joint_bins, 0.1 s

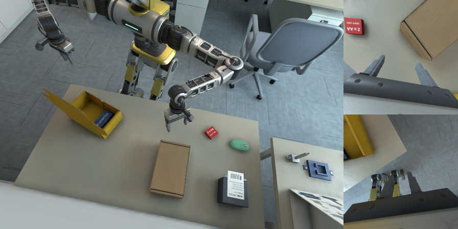R joints 99 63 -88 123 98 -96 60, 360 -241 184, 1 0 -100, 0 -100 0, 35. L joints 99 88 -102 121 74 -87 91, 363 420 122, 15 21 -97, 83 -55 1, 84. Torso joints 334. Base. Camera 727 512 916, -45 -16 -88, -49 87 9

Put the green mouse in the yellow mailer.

128 128 128 128 128 128 128 81 126 137 130 122 127 127 125 194 128 128 128 128
